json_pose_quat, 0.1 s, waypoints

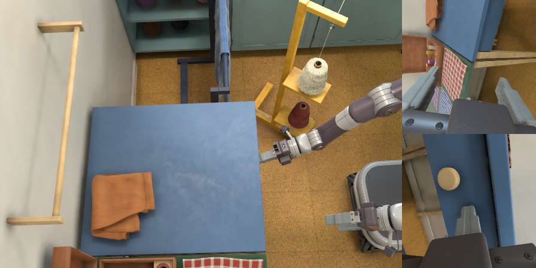R 737 -59 739, 95 19 -25, 25 0 97, 0. L 551 226 952, 83 -8 -55, -55 1 -83, 94. Base. Camera 897 489 2246, 2 -40 -91, -100 5 -5
{"right": {"position": [0.737, -0.059, 0.739], "rotation": [0.376, 0.518, 0.597, 0.483], "gripper": 0.000}, "left": {"position": [0.551, 0.226, 0.952], "rotation": [0.311, -0.607, 0.639, -0.356], "gripper": 0.094}, "base": [0.000, 0.000, 0.000]}

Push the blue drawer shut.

{"right": {"position": [0.744, -0.057, 0.737], "rotation": [0.371, 0.517, 0.601, 0.483]}, "left": {"position": [0.552, 0.227, 0.950], "rotation": [0.304, -0.607, 0.642, -0.357]}}
